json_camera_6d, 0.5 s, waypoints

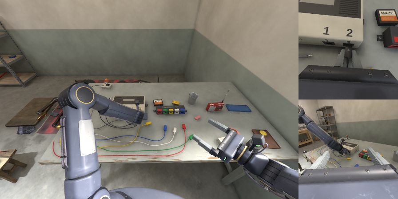R 223 122 482, -65 -45 61, 76 -43 49, 110. L -67 123 866, 0 13 99, 100 -1 0, 19. Camera 701, 0 -74 -67
{"right": {"position": [0.223, 0.122, 0.482], "rotation": [-0.036, -0.782, -0.622, 0.757, -0.427, 0.494], "gripper": 0.110}, "left": {"position": [-0.067, 0.123, 0.866], "rotation": [-0.007, -0.992, 0.130, 1.000, -0.007, 0.004], "gripper": 0.019}}

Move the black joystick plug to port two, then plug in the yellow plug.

{"right": {"position": [0.223, 0.122, 0.482], "rotation": [-0.037, -0.782, -0.622, 0.757, -0.428, 0.493], "gripper": 0.110}, "left": {"position": [-0.068, 0.111, 0.878], "rotation": [-0.003, -0.993, 0.121, 1.000, -0.003, -0.001], "gripper": 0.000}}
